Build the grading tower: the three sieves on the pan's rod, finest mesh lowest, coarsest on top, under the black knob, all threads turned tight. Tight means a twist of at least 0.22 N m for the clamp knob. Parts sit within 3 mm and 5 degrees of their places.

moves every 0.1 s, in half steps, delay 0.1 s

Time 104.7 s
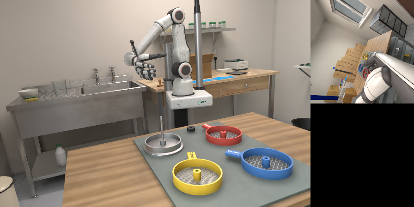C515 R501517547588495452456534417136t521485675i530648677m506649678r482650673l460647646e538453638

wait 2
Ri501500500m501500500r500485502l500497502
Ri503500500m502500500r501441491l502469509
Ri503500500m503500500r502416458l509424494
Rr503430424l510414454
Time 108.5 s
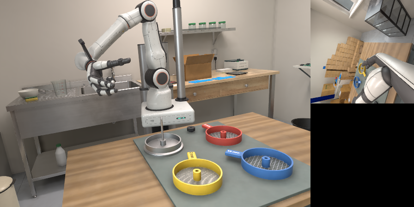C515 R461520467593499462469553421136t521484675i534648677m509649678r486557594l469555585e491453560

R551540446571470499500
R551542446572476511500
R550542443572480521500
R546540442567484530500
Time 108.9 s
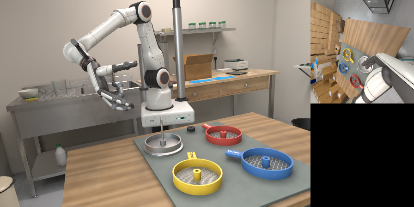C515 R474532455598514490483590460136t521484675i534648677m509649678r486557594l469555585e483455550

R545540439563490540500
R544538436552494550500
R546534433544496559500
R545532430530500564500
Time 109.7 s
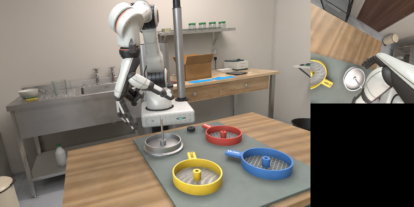C515 R492550425554583515416553511136t521484675i534648677m509649678r486557594l469555585e493464520

R561512418463504558500
R561508424454502547500
R563508428450498539500
R561510433451496531500
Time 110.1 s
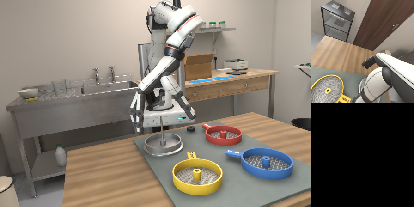C515 R502553408520598493402520504136t521484675i534648677m509649678r486557594l469555585e506466517

R556518440454496523500
R546534451465496515500
R535546461479498508500
R523554469489500504500
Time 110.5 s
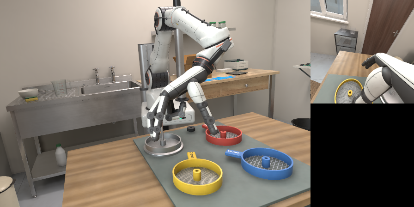C515 R515558391502592461400501497136t521484675i534648677m509649678r486557594l469555585e515468516

R516556474
R510550483
R507540485
R502522495
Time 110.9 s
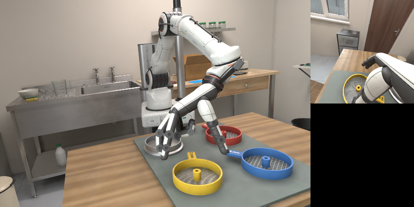C515 R519569385500591458400499498136t521484675i534648677m509649678r486557594l469555585e519475509

hold
R497496503
hold
R497502501
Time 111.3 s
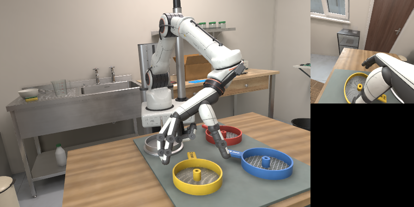C515 R520571384501591458400499498136t521484675i534648677m509649678r486557594l469555585e520476507

R499516506
R500532509
R501540507
R500540504
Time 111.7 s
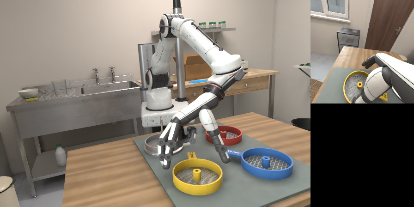C515 R520576385501591458400499498136t521484675i534648677m509649678r486557594l469555585e520477506

R498534504
R498528504
R498516504
hold
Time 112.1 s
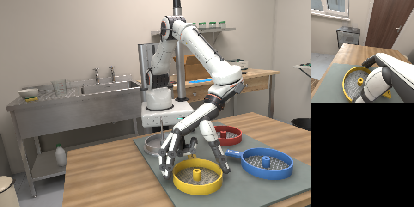C515 R520584385500591458400499498136t521484675i534648677m509649678r486557594l469555585e521480504

hold
hold
hold
R497498501
R497496503
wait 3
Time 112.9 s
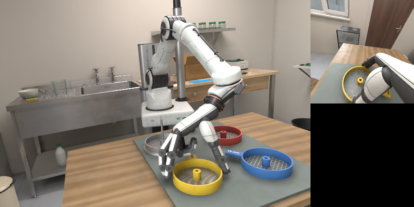C515 R520584385501591458400499498136t521484675i534648677m509649678r486557594l469555585e521480504

R499500502t500505501i500492501m500494500
Rt500510501m500490500
Rt500508501i500493500m500495500
Rt500501500i500501500m500495500
Rt500515503i499491502m500494501r500500498l501501498
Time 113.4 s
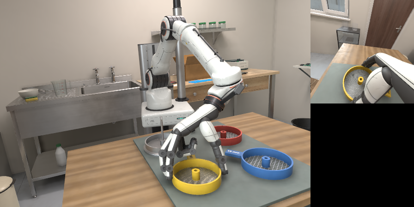C515 R520584385500591458400499498131t521490676i534642677m509643678r486557594l469555585e521480504

Rt501529504i499485503m500487501r500500496l501501496
Rt501534504i499482503m500485501r500500496
R498496504t501531504r500500496l501501496
R495480511t501530503r500500496l501501496
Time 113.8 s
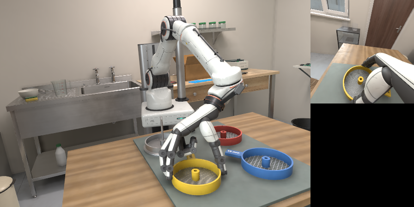C515 R520584386500591458400499498128t521493677i534642678m509642678r486557590l470556581e521480504

R490456522t501531503i498482503r500500496
R484428535t501533502i498481502m499484500r500501496l500501497
R480414544r500501496l500501497
R478408549500498500500
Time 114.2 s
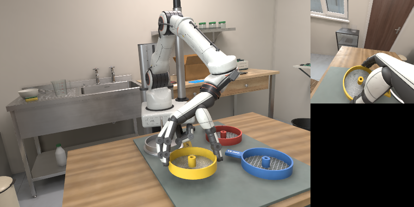C515 R518573391501591458400500497128t521493677i534642678m509642678r486558585l470558577e519474510

R475410557t501531503i499482503m500485501r500501496l500501497
R470420567501494498500t501527503i500485503m500488501l500501497
R468432576503490499500t501523503i500487503m500489501r499501497
R463448587502484501500t500522503m500490501r499502498
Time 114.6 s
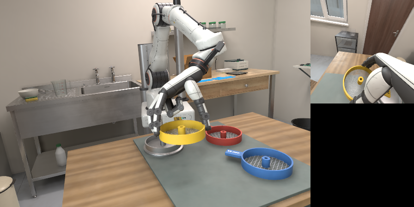C515 R512555404503590458400500493128t521492677i534642678m509642678r486559581l469559573e512462526

R461462592502480501500t500523503
R457474595500480500500t500525503i499485502m500489500r500502499
R456480597500478500500t501528503i499484502m500488500
R459488596502478501500t501529503m500487500
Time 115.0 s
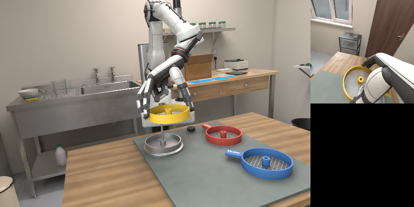C515 R504548423509590458402500478128t521492676i534641678m509641678r486560579l469559572e503453551

R463494587502480501500t501528503m500488500
R476510559502486501500t501526503i499486502m500489500
R487524529t501525503
R496522509t501524503i499487502m500490500
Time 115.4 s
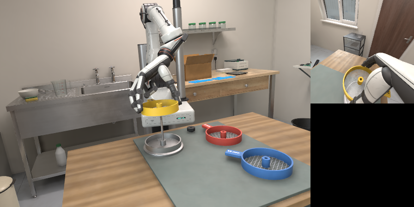C515 R498548439515590460406500465128t521492676i534641678m509641678r486561579l469559572e496453574

R497508501t501522503
Ri499488502m500491500
Rt501521503
R500500500502500501500t501520503m500492501
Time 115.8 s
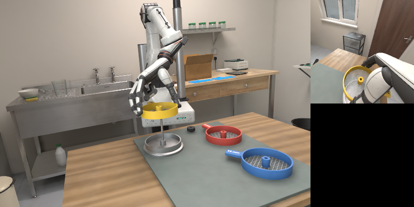C515 R497550440514591460406500465128t521492676i534641678m509641678r486561579l469559572e496453573

R504504500504500502500
R507508499505500502500t501519503
R505516498505500502500t501520503
R502524501t501522503m500491500
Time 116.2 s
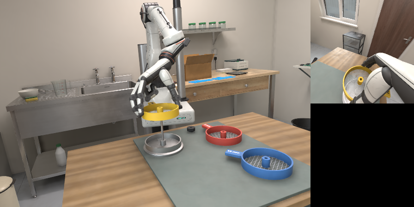C515 R498551440513592462406499465129t521491676i534641678m509642678r486561579l469559572e497453571

R499540502
R499552502
R497560501
R499564502t501521503
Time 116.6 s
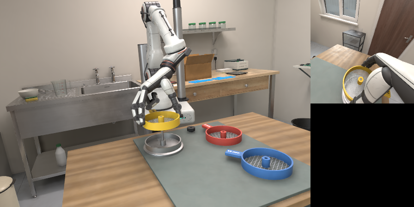C515 R499562439513592464406499465128t521491676i534641678m509641678r486561579l469559572e498452566

R499564502
R499554502
R498538504
R499524502
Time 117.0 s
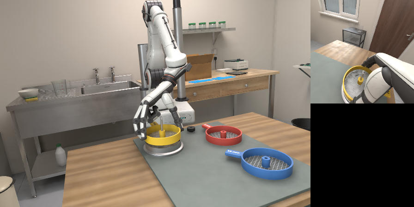C515 R498575440513592464406499465128t521491676i534641678m509641678r486561579l469559572e500453558

R499510502
hold
Rt500520503m500492501
Rt500519503i499489503m500493501
Rt500514503i499492502m500495501
Rt500505501i500497501m500498500
R499500502t500499500i500499500m500500499
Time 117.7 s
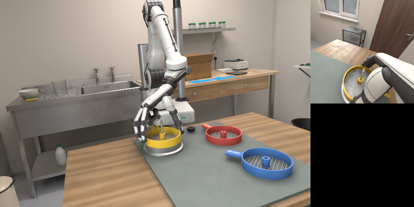C515 R498576439513592463406499465129t522491677i534642678m509642678r486561579l469559572e501453555

Rt500499500i500501500m500501500
Rt500498500i500501500m500502500
Rt500499500i500502500m500502500
R498496499t500496499i499502500m500505500r500499502l500499502
R498478499t500495498i499504499m500505500r500496504
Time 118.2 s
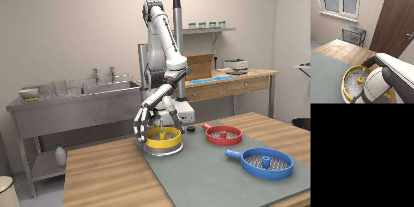C515 R499577440513592463406499465135t522488676i534644678m509644678r486561579l469559572e501453556

R499454502t500497499i500504499r500497509l501497507
R499426502r500499506l501499504
R504410500i500501500r500500504l502497505
R523410504500498500500r500500503l501498504
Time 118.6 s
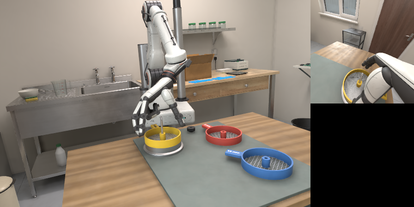C515 R498570440513592463406499465136t522484675i534648677m509649678r486557586l469557577e499452562

R545418507500494500500l501498504
R569442512501492498500r500500503
R588468513501492498500r500500503l500501502
R596488515501492498500r500500503
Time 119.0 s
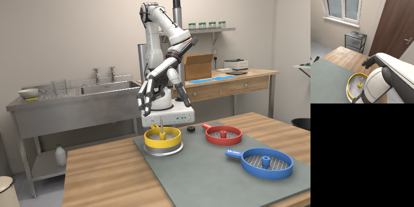C515 R508550441514592464407499463136t522484675i534649677m509649678r486557590l470554582e496453571

R598498516501492498500l500501502
R594508516501492498500
R588516513501492498500
R580524512501492498500
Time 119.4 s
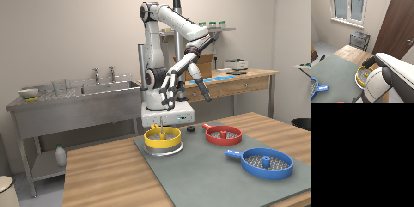C515 R528549445515592464409499458136t522484675i534649677m509649678r486557593l470555585e497452567

R571534512
R559542511501496498500
R549546509
R541550507
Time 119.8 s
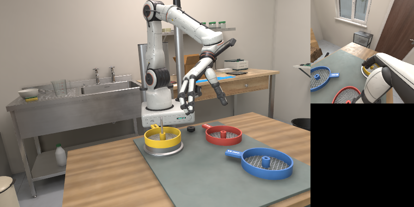C515 R544556447516592465410499455136t522484675i534649677m509649678r486557593l470555585e502453560

R534552507
R530552507501498498500
R528550506
R524546506
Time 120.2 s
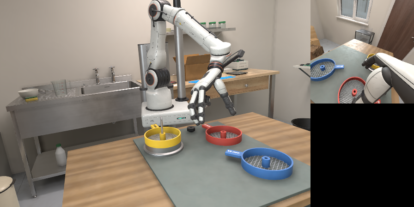C515 R553568449517592465411499455136t522484675i534649677m509649678r486557593l470555585e510454553

R520536505
R509518504
R501504503
hold
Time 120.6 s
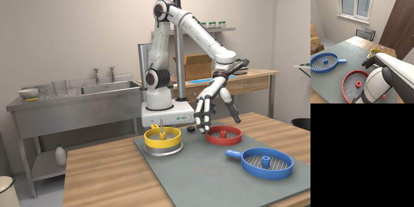C515 R557575450517592465411499455136t522484675i534649677m509649678r486557593l470555585e515455548

hold
hold
hold
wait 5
R501516498
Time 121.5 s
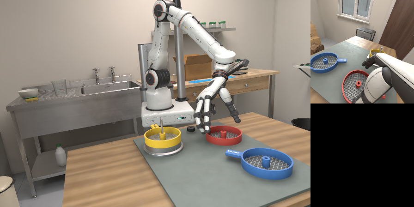C515 R557576450517592465411500454136t522484675i534649677m509649678r486557593l470555585e515455548

R503532497
R503538497
R500532500
R497520501
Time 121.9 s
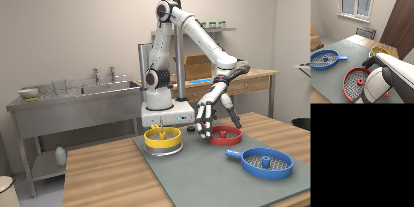C515 R558582449517592465411500454136t522484675i534649677m509649678r486557593l470555585e518457545

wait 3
R497498501
Rt499510502i500492501m500495500
R497500501
R497502501i500493500m500494500
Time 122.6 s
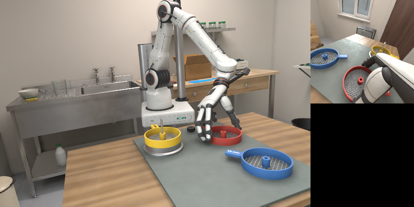C515 R558584449517592465411499454136t522486675i533646677m509648678r486557593l470555585e520457544

Rt500501500i500500501m500494500
hold
Rt500506501i500493501m499498501
Rt500522504i499484502m499491502r500500497l500500497
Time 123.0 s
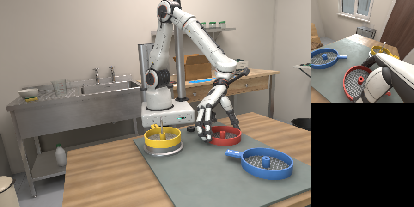C515 R558584449517592465411499454133t521490676i534645678m510644677r486557593l470555585e520457544

Rt501537503i499479502m499484501r500500496l501500496
R496494500t501538503i499479503m499482501r500500496l501501496
R485474500t501535503m499484501r500500496l501501496
R471448496t501532503i499480503m500486501r500500496l501501496
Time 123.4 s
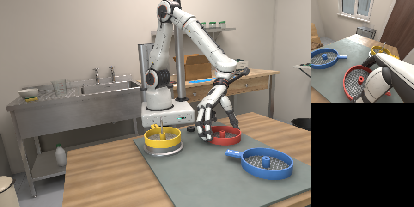C515 R558584449517592465411499454128t521493677i534642677m509643678r486557590l470556581e519457544

R457424494t501531503i499481503r500501496
R449412492i499482503r500501496l500501497
R442408492m500487501r499501496l500501497
R436416491500502500500t500530503r499501496l500501497
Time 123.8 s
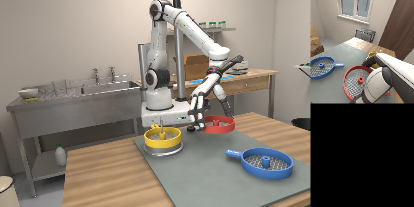C515 R550569447518592465411500454128t521492677i534642678m509642678r486558585l470557577e508454553

R425426490500504500500
R414440487500506500500r500502498l500501498
R404456485499510502500
R399468485499512502500
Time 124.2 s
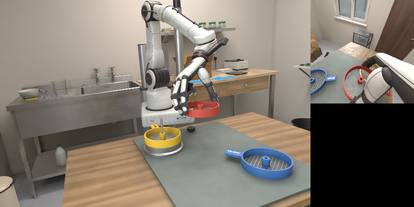C515 R536554445518592466411501455129t521492677i534642678m509642678r486558581l470558574e498452565

R397478484499510502500t501531503m500487500r499502498l500501499
R396484484499510502500
R397490484499512502500
R414500487498512504500
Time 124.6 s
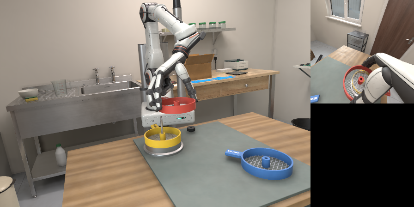C515 R514548442516592465408501461128t521492677i534642678m509642678r486561580l469559572e496453571

R446518493498508504500
R477528498t502530503
R494518499
hold
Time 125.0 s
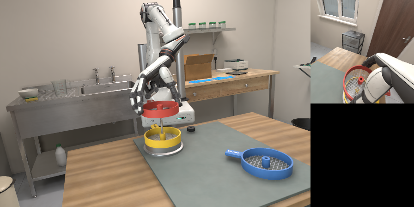C515 R498550439514592464406501467128t521492677i534642678m509642678r485561579l469560572e497453571

hold
Rt501529503m500488501
Ri498483503
Rt501528503
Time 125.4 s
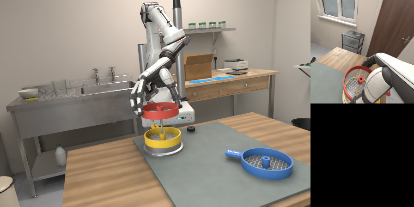C515 R498551439513592463406500467128t521492677i534642678m509642678r485561579l469560572e497453570

R498500499t501529503
Rt501530503i499481503
hold
Rt501531503m500487500
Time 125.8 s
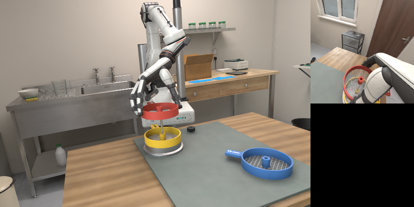C515 R498551439513592463406500467128t521492677i534642678m509642678r485561579l469560572e497453570

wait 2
R501504503502500501500
R505508504504500500500
R503516503504500500500
R499524502
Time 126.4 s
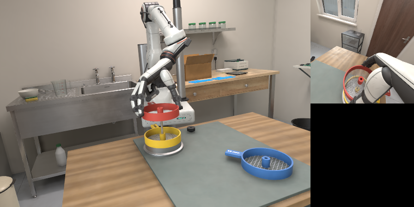C515 R499552439512593465405500467128t521492677i534642678m509642678r485561579l469560572e497452569

R499538502
R499548502t501530503i498482503
R499556502
R499554502
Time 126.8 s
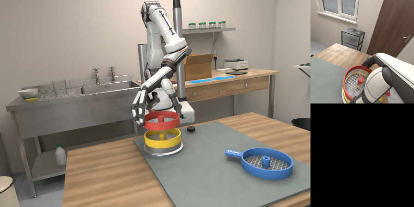C515 R499560439512593466405500467128t521492677i534642678m509642678r485561579l469560572e498452565

R499544502
R499526502
R499512502
hold
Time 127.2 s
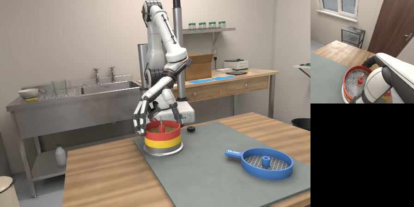C515 R499570439512593466406500467129t521492677i533642678m509642678r485561579l469560572e500452559

hold
R499500502t500518503i499489502m500493501
R499498502t500503500i500498500m500499500
Rt500499500i500501500m500501500
Rt500499500i500502500m500502500
Rt500499500i500502500m500502500
R497494501t500499500i500502500m500502500
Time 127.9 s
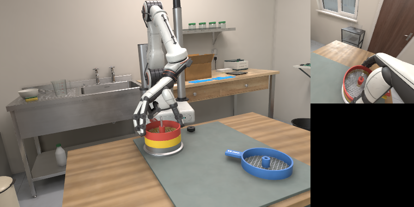C515 R499570439512593466405500467133t521489676i534644677m509644678r485561579l469560572e500453559

R497474501t500495499i499501501m500504500r500498503l501498503
R503452497i500502500m500504500r500498505l500499505
R527444484500496500500i500502500r501495507l500498505
R554454467500490500500r500498508l502496505
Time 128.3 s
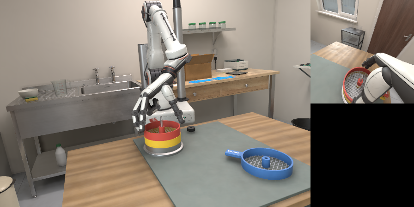C515 R499566439512593465405500467136t521486676i533647677m509647678r486560581l469559574e499452562

R576476453498488499500r500500506l502497505
R586498446496488498500r500501505l501498504
R592508443496486498500r500500503
R592508443497484497500r500500503l500500503
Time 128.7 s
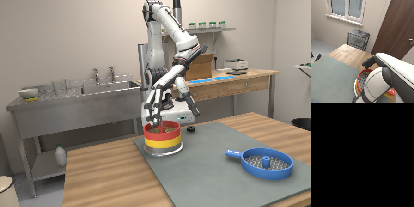C515 R512558432514593466408500461136t521484675i534649677m509649678r486557590l470555581e502453556

R591508444497484497500
R591506444497486497500r500500502
R591506444496486498500
R591506444495486498500
